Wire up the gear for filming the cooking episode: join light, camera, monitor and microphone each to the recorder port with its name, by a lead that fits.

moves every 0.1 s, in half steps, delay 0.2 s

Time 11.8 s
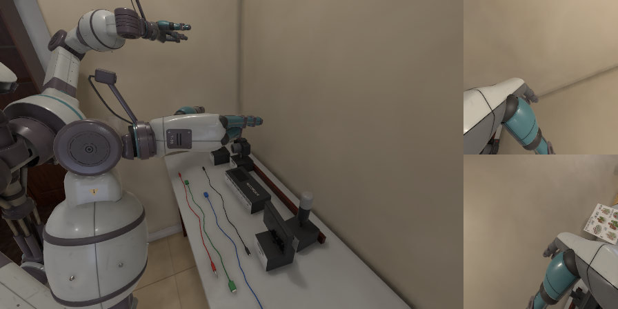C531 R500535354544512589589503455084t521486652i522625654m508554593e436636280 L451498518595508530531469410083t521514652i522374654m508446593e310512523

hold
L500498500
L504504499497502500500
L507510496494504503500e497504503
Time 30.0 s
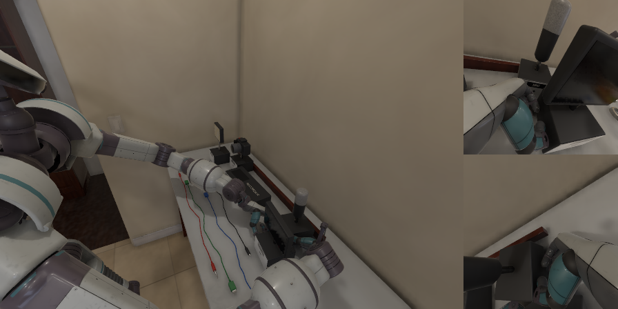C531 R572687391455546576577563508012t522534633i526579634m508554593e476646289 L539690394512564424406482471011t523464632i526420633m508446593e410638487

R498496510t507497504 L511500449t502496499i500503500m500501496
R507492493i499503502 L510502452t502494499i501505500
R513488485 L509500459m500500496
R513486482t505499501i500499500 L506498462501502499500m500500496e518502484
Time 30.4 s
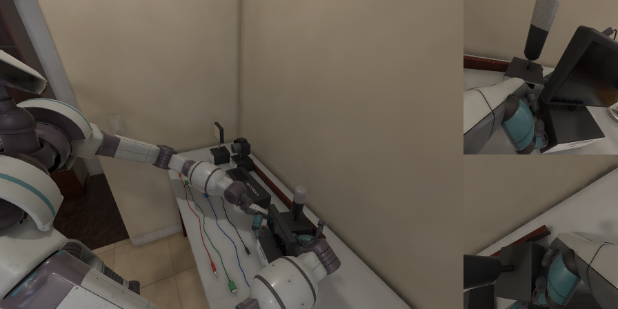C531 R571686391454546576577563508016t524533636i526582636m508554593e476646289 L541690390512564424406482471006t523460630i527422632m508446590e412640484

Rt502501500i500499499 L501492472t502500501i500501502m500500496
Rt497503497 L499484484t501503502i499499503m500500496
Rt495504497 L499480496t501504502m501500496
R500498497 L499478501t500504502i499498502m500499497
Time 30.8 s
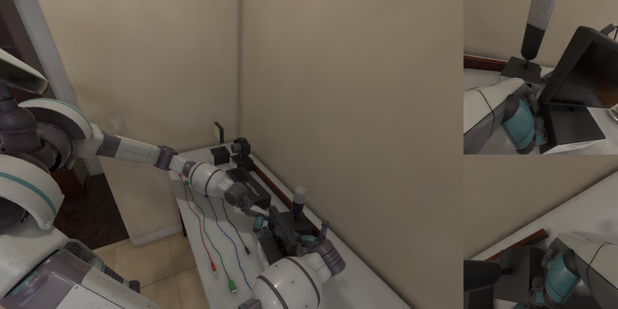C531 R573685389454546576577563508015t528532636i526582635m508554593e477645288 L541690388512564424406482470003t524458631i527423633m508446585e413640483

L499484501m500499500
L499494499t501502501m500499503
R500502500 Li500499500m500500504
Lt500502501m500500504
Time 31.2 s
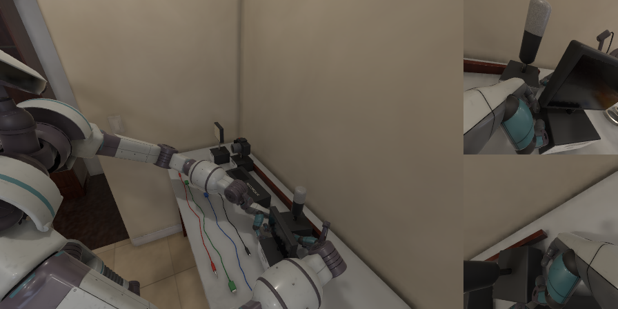C531 R573684388455546576578563508013t524535634i526582635m508554593e476645288 L541687388511564424406483471008t524462632i526421635m509445583e413638484

Li500499500m500500507
Lt500503501i500498500m500500507
Rt500497500i500502500 L499496499t500505501i500497500
L500488500t500507501i499496500
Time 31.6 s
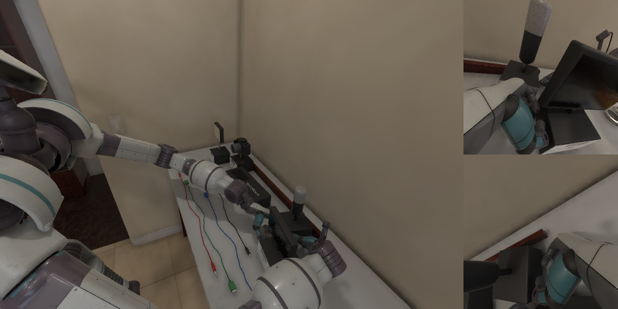C531 R573684389455546576578563508013t524535634i526582635m508554593e477645288 L541687388511564424406483471010t524463633i526420635m509446591e413638485

R503496492497498500500 L496476504503500503500
R509492478493494498500e516478491 L485466514507500507500t501504500
R515486454485484495500 L468466533512500513500t501501500
R517484427472476493500 L447476552520502522500t500498500e492446548
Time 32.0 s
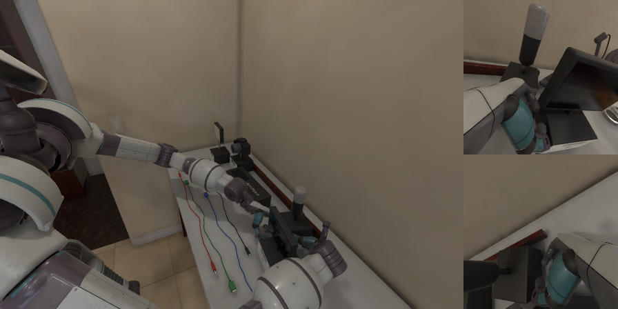C531 R574684387453548574578562508016t524533634i526584635m508554593e478643287 L540682389510566426406481471018t524469634i525416635m509445593e413636487

R516480409465470489500 L431486567527504529500e492434553
R510480401464464484500 L423492576531506531500e491432552
R494486399462462483500 L419500580536508530500e488436546
R480490404464464479500 L417502582540510529500e490440542
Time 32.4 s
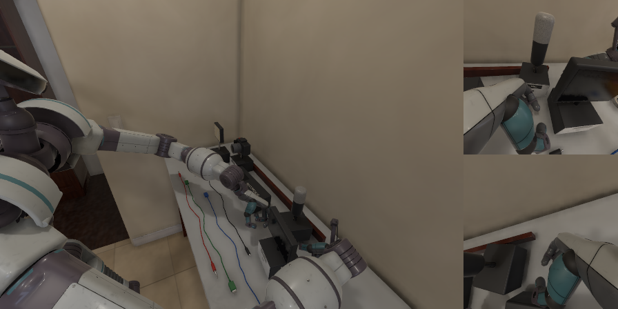C531 R576681368445566551580558511016t524532634i526584635m508554593e484632282 L526679403496579438410471468017t524468634i525416635m509445593e411625497

R467492408464466473500 L420500585541512524500e489444538
R453500413466466472500 L419506583544512522500e484450533
R441502421467468470500 L420508582546512517500e483454529
R435502429467470468500 L422508583546512515500e480458529
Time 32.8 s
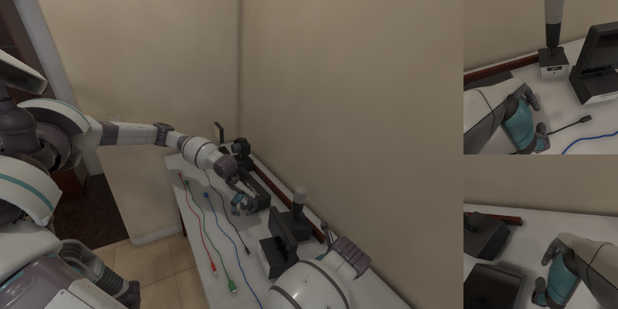C531 R569681347450585518586547518016t524532634i526584635m508554593e481627266 L509681421480591464413466464017t524468634i525416635m509445593e407614506

R426512435467474465500 L420514582549512512500e478466526
R420512443469476463500 L422514580551512508500e478474523
R420510449470478462500 L425510578552510504500e475476520
R418516456469482461500 L423516573552510501500e475484517
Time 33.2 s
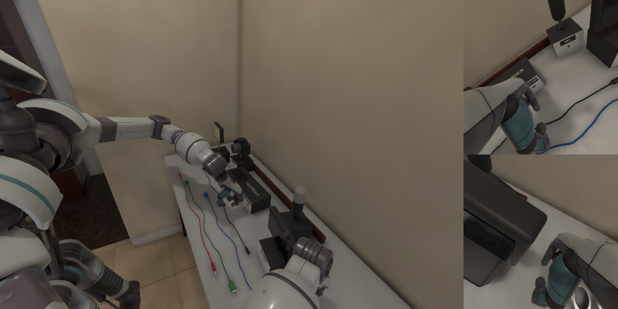C531 R555682332474596488592529526016t524532634i526584635m508554593e471623245 L492683440472596498412474461017t524468634i525416635m509445593e401607512

R419516466471484459500 L425516569554508499500e477490513
R420516473471486459500 L426516568554506497500e480498511
R426514479471490459500 L432514562553504495500e484504506
R434516485472494461500 L435518557550502492500e487510504
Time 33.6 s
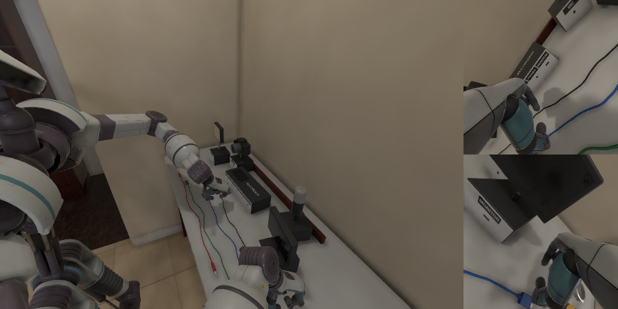C531 R540685324505594465594507533016t524532634i526584635m508554593e460620232 L477686457476591534409491459017t524468634i525416635m509445593e395604515

R449510489474496466500 L449512547543502493500
R465508494481498477500 L463508531531500496500
R480506499489500485500 L481506518519500497500
hold
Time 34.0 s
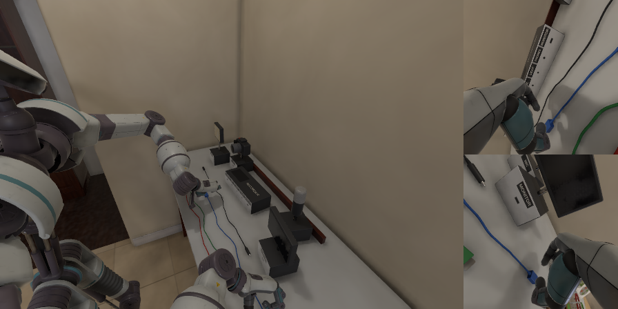C531 R529687321528582451592490537016t524532634i526584635m508554593e455624229 L466687468481579559409508460017t524468634i525416635m509445593e392606516

L499502501504500502500
R501502499499500501500
hold
hold
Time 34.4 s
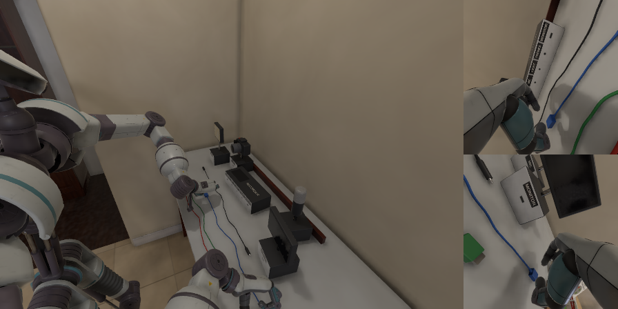C531 R528687321530581449592489537016t524532634i526584635m508554593e455625230 L465688469482576562409510460017t524468634i525416635m509445593e393607516

hold
R506506497 L500508506
R513514491 L500516511
R519526485 L498528518500502500500
R523532481500498500500 L498532521
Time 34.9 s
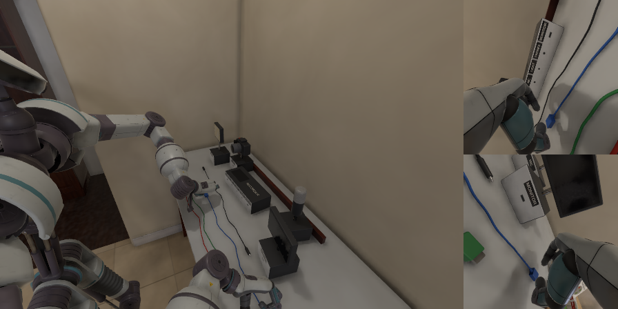C531 R529689320530581449592489537016t524532634i526584635m508554593e455625230 L465689470481576562409510460017t524468634i525416635m509445593e392607516

R519532485 L496534517500502500500e493502501
R510528491 L498528510
R503522497 L500520503
R501516499 L500516500
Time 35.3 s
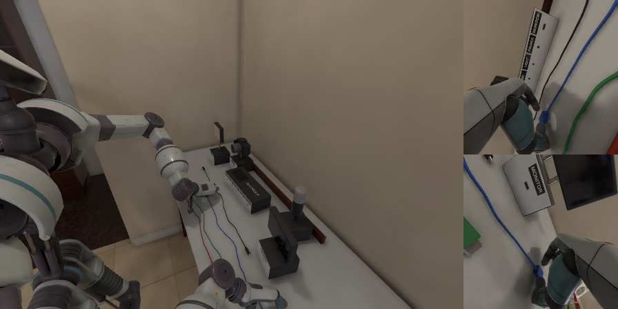C531 R533695317530580449592489538016t524532634i526584635m508554593e454625229 L465696473482576563408510461017t524468634i525416635m509445593e390608516

R501512499 Lt501500500
Rt502499501
L501506501501500501500t503501501
Rt504498502
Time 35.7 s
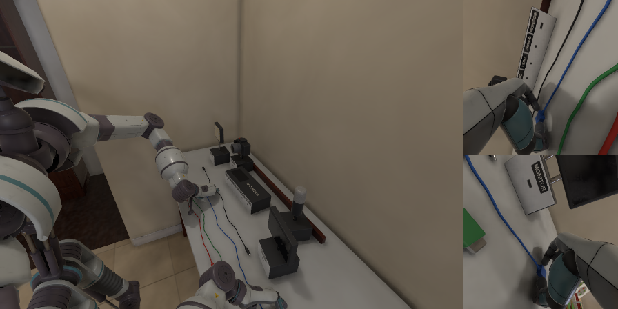C531 R533696317530581449592489538015t522534632i526584635m508554593e454626230 L464697473482576562408510461015t522466632i525416635m509445593e390609515

Lt504502502
Rt504500502i500498500 Lt503500502i500502500
R504508496t503503501i501495500 L501506504t503497501i501505500
L500506506t502497501
R504510496t502503501i500495500 Lt502497501i500505500
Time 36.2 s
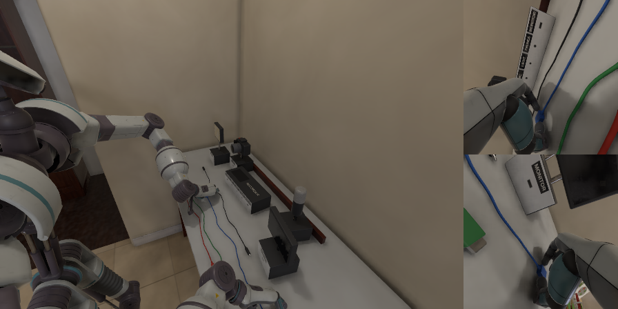C531 R533696317530581449592490538014t522534632i526582635m508554593e454626230 L464697473481576562408509462014t522466632i526418635m509445593e391609515

Rt502503501i500495500 Li500505500
Ri500495500 Lt502498501i500505500
Rt502503501i501495500 L501506504500500500500t502498501i501505500
Rt502503501i501495500 Lt502500501i501505500
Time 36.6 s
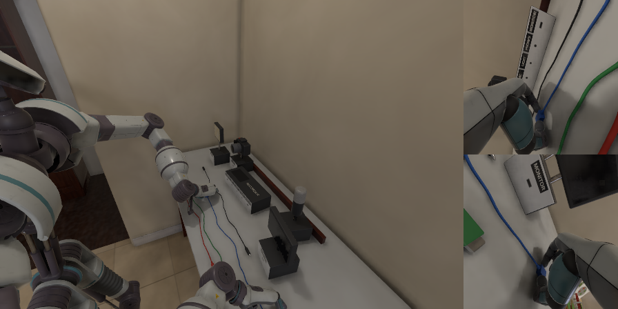C531 R533696316531581450592489538009t522537632i526577635m508554593e454626229 L464697474482576562408510462008t522463632i526423635m509445593e390609516

Rt502501500i500497499m500500499 Lt502499500i500503499m500500499
Rt503508497i502491496m500500496 Lt503492496i502509495m500500496
Rt504514494i503485492 Lt503485494i503515492
Rt504516493i503484492m500500496 Lt503484493i503515492m500500496
Rt503517494i503483492m500500496 Lt503483493i503517492m500500496
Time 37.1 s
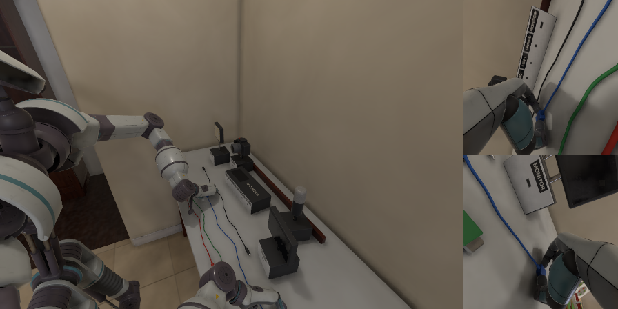C531 R534696316531581450592489538006t523539632i527575634m508554591e454626229 L464697474482576562408510462006t523462632i527425634m509445590e390609516

R499508499m500500496 Lm500500496
R500502497m500500496 L500498500m500500496
R500496497t504516493m500500496 L499490501m500500496
R500480500 L500474503
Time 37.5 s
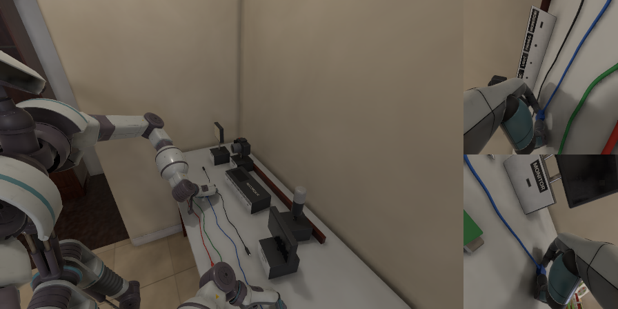C531 R533696316531581450592489538005t522539632i527575635m508555586e454626229 L465697474482576562408510462006t523461632i527425635m509445585e390609516

R497464506497498500500t503515493i503484491m500500496 L499460501501502501500t503486494i503513493m500500496
R486450521493494504500t502511495i502488494 L493458504501508507500t503490496i502510495
R474444537490488507500t502507497i502492496m500500497e522492515 L484466509501514516500t502493498i501507497m500500497e482460519
R464438561484484509500i502491496m500501498e533498530 L478472518499522523500m500499498
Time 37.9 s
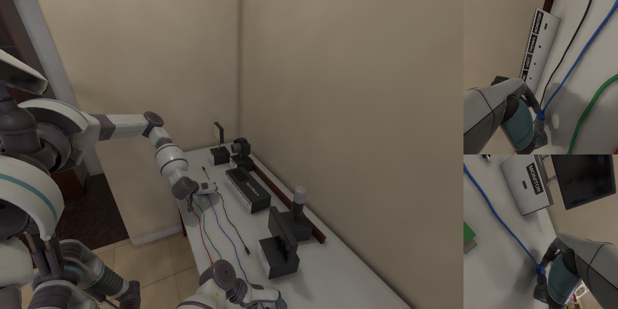C531 R533690317531580449591490539006t523539633i527575635m509555581e455624229 L464691474482576563408509463006t523461632i527426635m509445581e388605518

R457438580481478512500t502510496i502489495e541510547 L475478523498528527500t501492497i501508496
R455442596481476512500t502512495i502488494e547520563 L471480524496532528500t502490496i502510495
R458448602482474513500t502513494i502486493e552524574 L471484524495532527500t502488495i502512494
R463452607485474514500t502515493i503485492e555524586 L473482527495530524500t502486494i502513493
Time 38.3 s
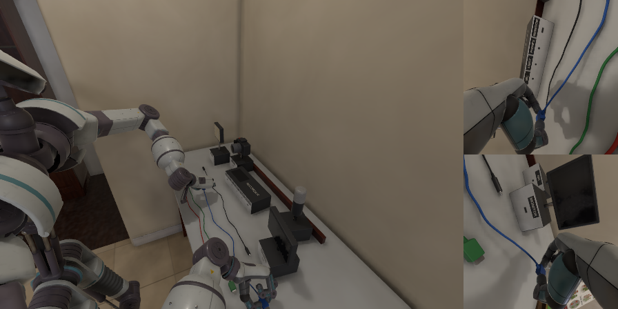C531 R526677331533577445585501552006t524539633i527575635m509556579e463625237 L460685478481573566402493480006t523462633i527425635m509444578e380595523

R470460612487474515500t502517492i503483490e556524593 L476486527492530521500t502484493i503515492
R476466615488474514500t502515493i503485491e553520598 L480486529492530518500t503482492i504517491
R478472615491472514500t502514494i502486493e548516600 L479490530491528517500
R481476618495472513500t502511496i502489495e543512599 L483490532489528515500
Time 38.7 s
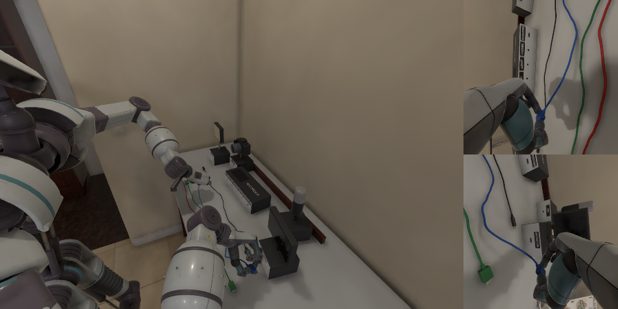C531 R519668353537574444573514567006t523539632i527575635m509556579e474630256 L455681484485572568403477503006t523461632i527426635m509444578e367586528

R484482618495474513500t502512495i502487493e539510598 L486492532490526512500
R487484618498474513500t503514494i503485492e533506598 L492490532488526508500
R488490617500472511500t503516493i503484491e527506592 L493494534488526508500
R488496617502470511500t503517492i503483490e522506586 L496498534487526507500
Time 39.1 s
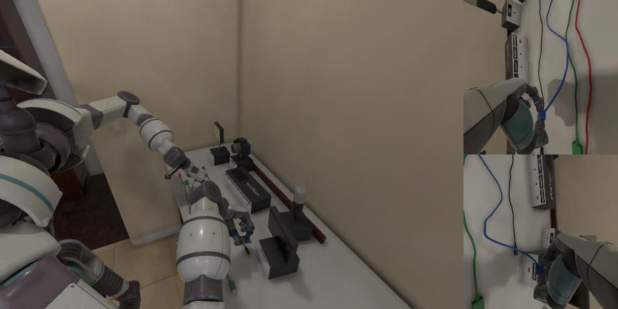C531 R516663378541575448557524579006t523539633i527575635m509556579e483631277 L452679490491575566408468524005t524461633i533426635m509444578e353580529

R491496617504470510500e518502581 L501496534487526504500
R492494619507470510500e512500578 L508494536487526501500
R491500617508470509500e508500574 L511496536487526501500
R490504616510468507500e506502568 L518498538487526498500
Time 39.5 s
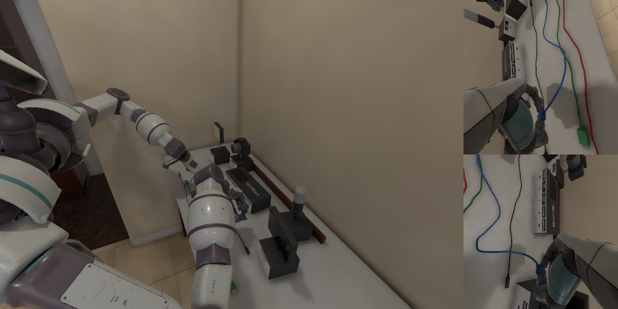C531 R514662403545579457537527589006t523539633i527575635m509556579e487632296 L452678497501580560416467544005t524461633i533426635m509444578e341576530

R490504616512466508500e503502562 L525496539486526494500
R490504613514464506500 L532496541485526492500t504482491
R489506606515464505500 L539494540488526490500
R486508597515464505500 L544496539489526488500
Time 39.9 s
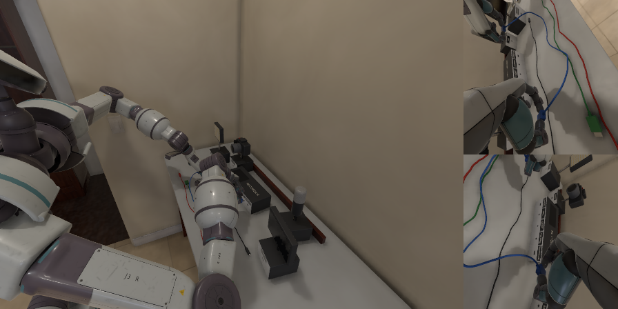C531 R513662429548583473514523596006t523539633i527575635m509556579e488632311 L457677504513585551426474562005t524461633i533426635m509444578e336575529

R487506586517466504500 L547498536491526487500
R486504573515468502500 L550496533492524486500
R483506562516472499500 L550496530492520486500
R482504552516474499500 L550496527492518486500
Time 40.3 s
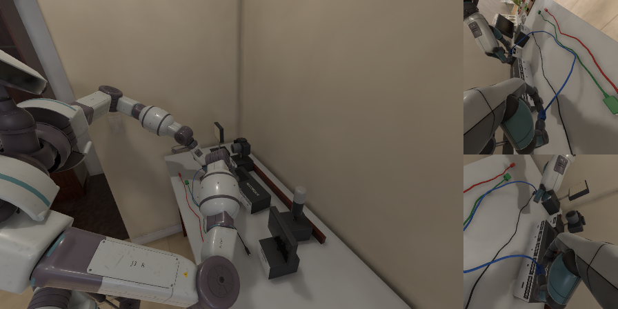C531 R510663450550586494489514598006t523539633i527575635m509556579e488632319 L468676511529587541437485576005t525461633i533426635m509444578e339574529

R483504543516474499500 L550498525495518486500t504486493i496513492
R481502539514474498500 L557496524495518483500t503490496i495510495m500499499
R479504536514474498500 L561496525497518481500t503493497i496507496
R476502533516474496500 L567496525498518480500t503491496e540532499
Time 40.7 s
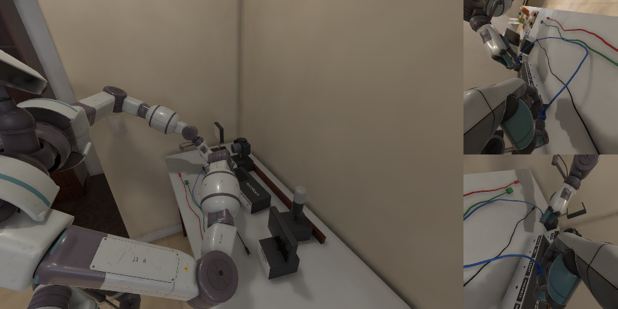C531 R506664462551585512471505595006t523539633i527575635m509556579e487633322 L479675517543584532446495584006t525461633i530426635m509444578e345577530

R478500529516474496500 L568498527498518480500t502489495i502508496m500501501e544536498
R481500520511480498500 L564500525498514486500i501508496
R490500512507486499500 L556506522499508490500t500491496i501507497
R494500505t502515493i503484491 L540506517500504494500i501506497
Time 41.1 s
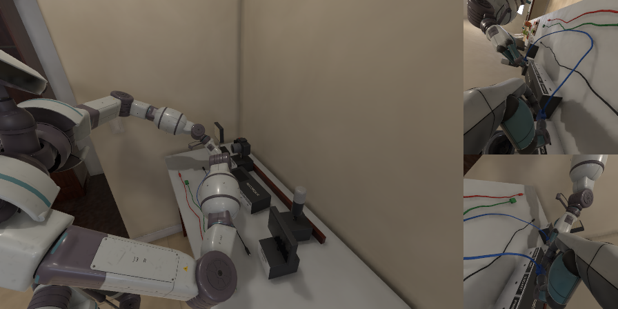C531 R501664469549582529454497589006t523539633i527575635m509556579e486634322 L494674522557579523458504590007t527462633i527426635m509444578e354584529

R499500501503498500500t501511495i502488494m500501499 L522508509i501507497
Rt501507497i502492496 L510504505
Lt501492497
hold
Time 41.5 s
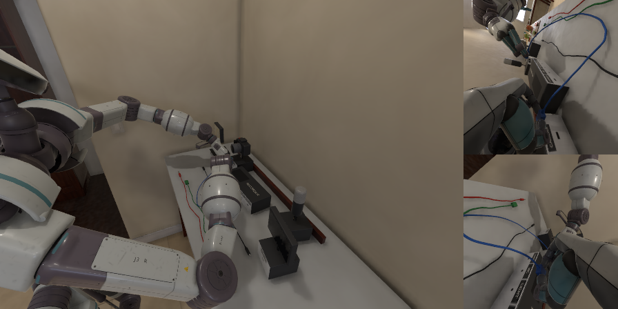C531 R500663471549581533450495586007t523539633i527575635m509556578e486634321 L501676525560577521460506592006t526462633i527425635m509444578e359588528

hold
hold
L498510504
L497522511
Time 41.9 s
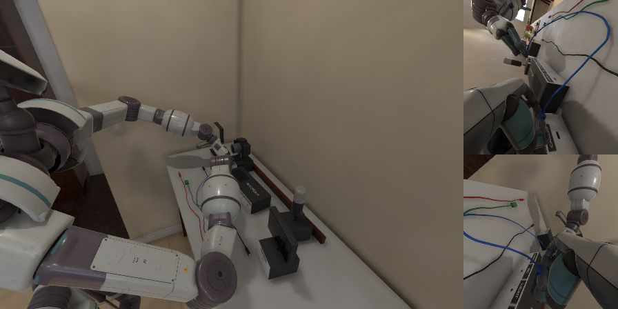C531 R500663471549581533450495586007t523539632i528575635m508557578e486634321 L501676525560577521460506592006t526462633i527425635m509444578e359588528

L495534515
L496540517
L495542518500502500500
L495542515t500492496
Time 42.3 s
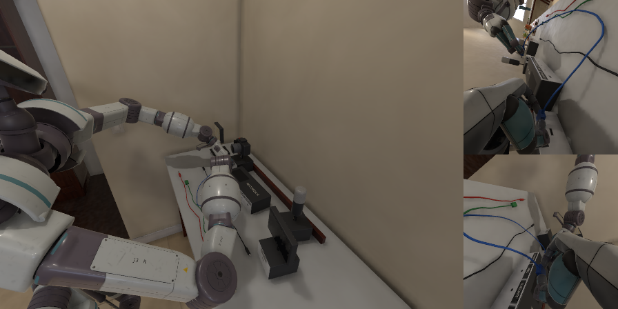C531 R500663471549581533450495586007t523539632i528575635m508557578e486634321 L501682528560577521460506592006t526462633i527425635m509444578e360592528

L499530514e505528493
L501520510e505524493
L504510507e503518494
L506504503e504512496
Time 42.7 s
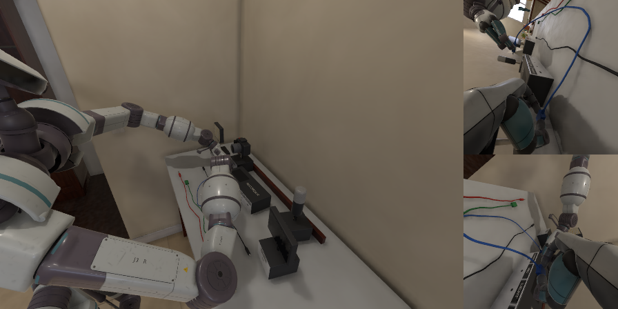C531 R500663471549581533450495586007t523539632i528575635m508557578e486634321 L500688531560577521461506592006t525462633i527425635m509444578e361597526

L506502503e504508499
L510498505t500492497
L511500503t500490496i502509496
L513498505t500488495i502510495
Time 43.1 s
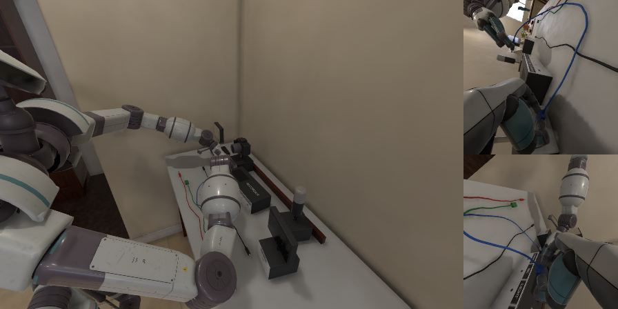C531 R500664471549581533450495586007t523539632i528575635m508557578e486634321 L501689531560577521461505592007t525462632i527426635m509444578e362599526

Lt500486495i502512495
L508500503t500484494i502513494
Lt501483493i503515493
Lt501482492i503516492
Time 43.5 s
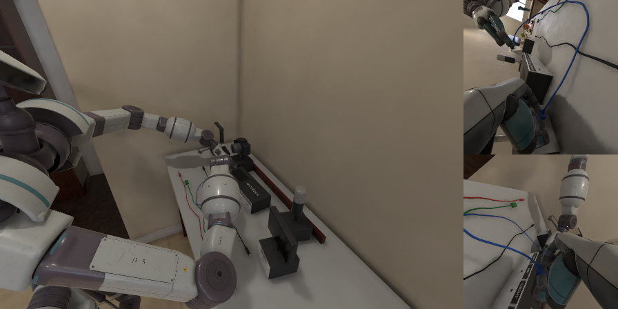C531 R500663471549581533450495586007t523539632i528575635m508557578e486634321 L502689532560577521461505592006t525462632i527426635m509444578e362599526

hold
L506504497t500482492
L504504496
L503502497
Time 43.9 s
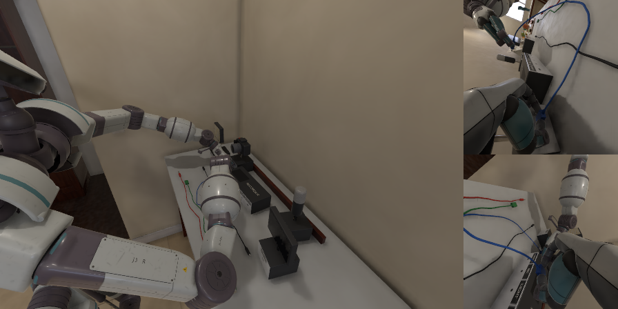C531 R500663471549581533450495586007t523539632i528575635m508557578e486634321 L502689532560577521461505592006t525462632i527426635m509444578e362599526

L503500500
L503498503
L501496504
L507496505
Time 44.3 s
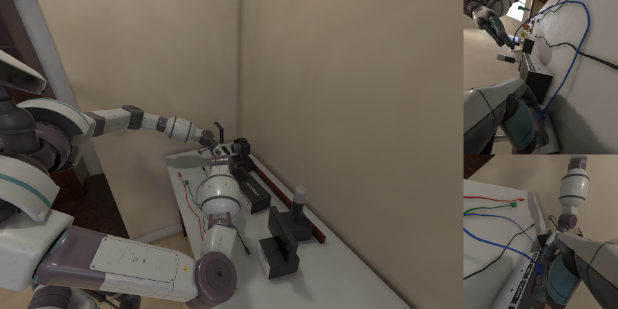C531 R500664471549581533450495586007t523539632i528575635m508557578e486634321 L501689532560577521461505592006t525462633i527426635m509444578e362599526

L511498503
hold
hold
L508500503
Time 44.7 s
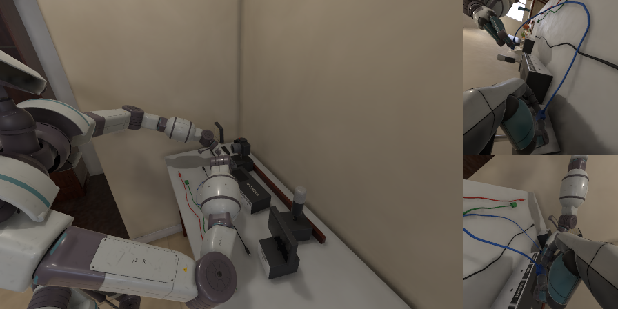C531 R500663471549581533450495586007t523539632i528575635m508557578e486634321 L502689532560577521461506592006t525461633i527426635m509444578e362599525

hold
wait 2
L504500502
L500500500
L497500497
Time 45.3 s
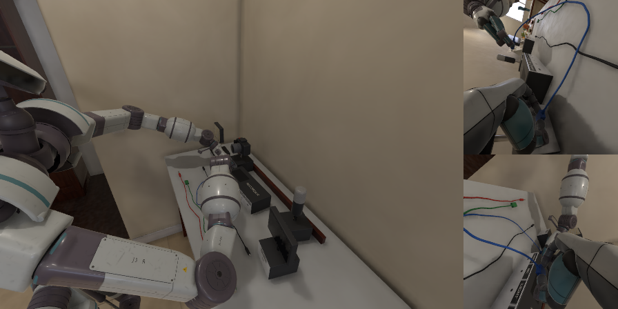C531 R500663471549581533450495586007t523539632i528575635m508557578e486634321 L502689532560577521461505592006t525461633i527426635m509444578e362599526

L493500495
L490498495
L489498494
L489500494
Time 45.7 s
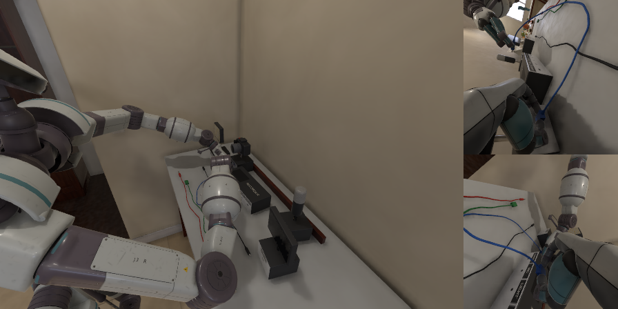C531 R501664471549581533450495586007t523539632i528575635m508557578e486634321 L501689532560577521461506592006t523461633i527425636m509444578e361599526

hold
L493498495
Lt502486494i503514493
Lt502491496i502510495m500499499
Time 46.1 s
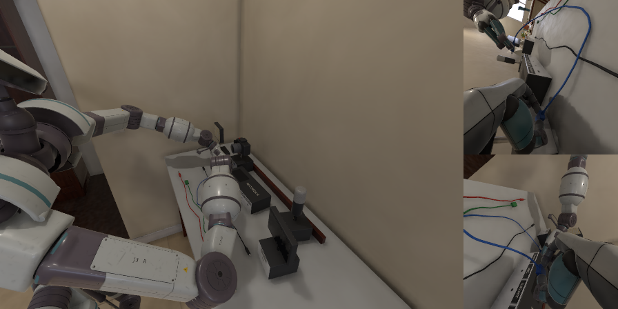C531 R500663471549581533450495586007t523539632i528575635m508557578e486634321 L499689531560577521461506592006t522461633i527425636m509444578e360599526

Lt501493497i501508496
hold
hold
L504502499494500503500
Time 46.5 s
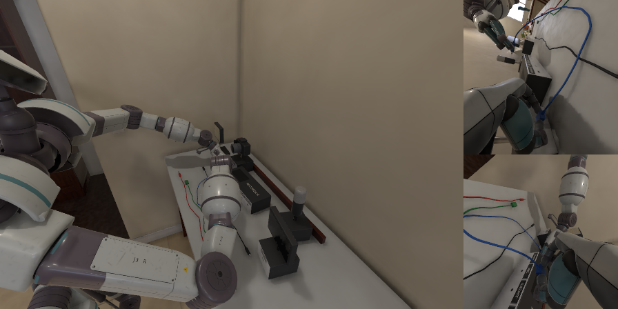C531 R500664471549581533450495586007t523539632i528575635m508557578e486634321 L499689531560577521461506592006t522461633i527425636m509443578e360599526

L509504498488500505500
L513504499490500507500
L513502502
R500500500 L511500506499498501500t501492497m500501501
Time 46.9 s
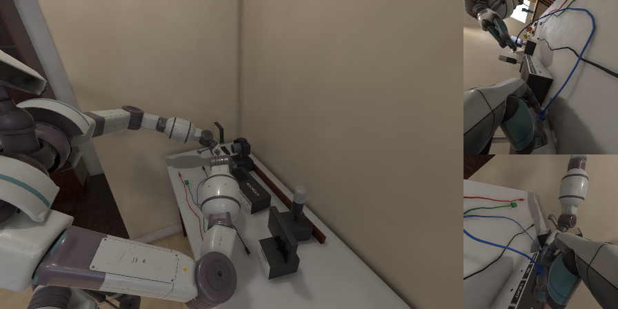C531 R500664471549581533450495586007t523539632i528575635m508557578e486634321 L501690530558580516461510592007t522461632i527425636m509443578e363600525

L511500506t501490496i502510495
L511502506t501488495i502512494
Lt501486494i502513493
Lt501484494i503515493
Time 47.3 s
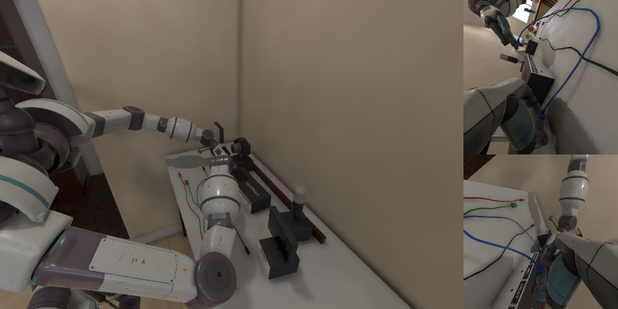C531 R500663471549581533450495586007t523539632i528575635m508557578e486634321 L501689530557581516460510591006t524462632i527425635m509444578e364600525

Lt501482493i503517492
Li503517491
L504502502
L499502499t501483492
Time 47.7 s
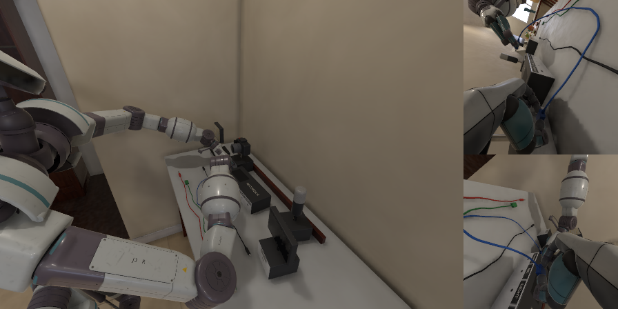C531 R500663471549581533450495586007t523539632i528575635m508557578e486634321 L501689531557580516460510591006t523461632i527425635m509444578e364600525

L496500501503502497500
L496498504505502493500t502484492i501516491
L497496506503502494500t502488495i500512494m500499499
L501498504t501492497i498508496
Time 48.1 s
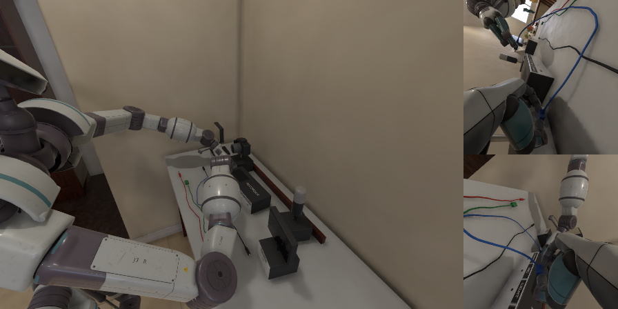C531 R500664471549581533450494586007t523539632i528575635m508557578e486634321 L501689531559579517461509592005t523461632i530426635m509444578e362601525

L506498503t501493497i498507497
L508500503
Lt502491496i502509495m500501501e503510497
Lt502489496i502511495
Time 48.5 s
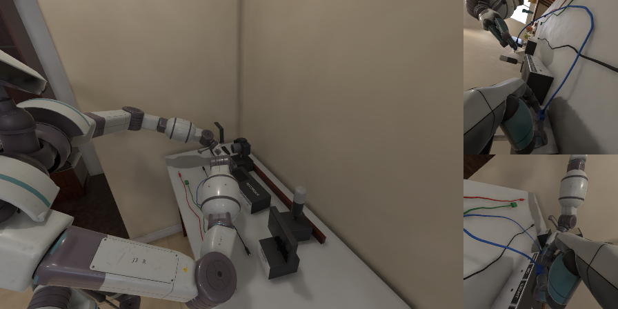C531 R500664471549581533450495586007t523539632i528575635m508557578e486634321 L501689532560578517461509592007t523461632i527425635m509443578e362601525

Lt502487495i502512494
Lt502485494i502514493
Lt502483492i503516491
L507500502t502482492
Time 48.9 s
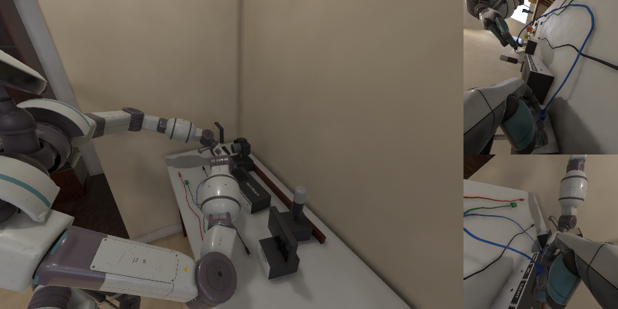C531 R500663471549581533450495586007t523539632i528575635m508557578e486634321 L501689532560578517461509592006t523461632i527426635m509444578e362602525

L508500503
L513502505
L517502506
L520502506
